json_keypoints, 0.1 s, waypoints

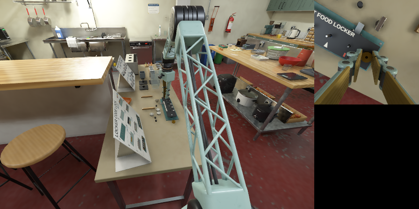R 870 -414 59, 0 0 -100, 100 -1 0, 24. Base. Head -31 36. Camera 55 165 680, 69 -41 -59, -51 -86 0
{"arm": {"points": [870.4, -414.3, 178.8, 848.1, -413.7, 58.8, 892.1, -414.1, 58.7]}, "base": [0.0, 0.0, 0.000], "head": [-0.538, 0.628]}

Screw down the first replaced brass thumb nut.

{"arm": {"points": [871.1, -414.7, 178.9, 862.1, -409.3, 58.9, 879.9, -419.1, 58.9]}, "base": [0.6, -0.6, 0.000], "head": [-0.544, 0.631]}
